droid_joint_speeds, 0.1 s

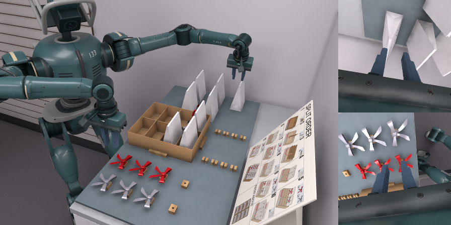R joints 112 21 -105 87 -69 84 -57, 478 -58 189, 0 1 -100, -87 -50 0, 24. L joints 120 70 -118 60 -101 101 -75, 410 658 198, -18 29 -94, -86 -50 1, 30. Torso joints 337. Base. Camera 1148 -334 778, -66 51 -55, 61 80 1

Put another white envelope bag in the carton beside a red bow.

[0.00, 0.00, 0.00, 0.00, 0.00, 0.00, 0.00, 0.78, -0.12, -0.01, -0.02, -0.22, -0.04, -0.19, -0.19, 0.72, 0.000, 0.000, 0.000, 0.00]
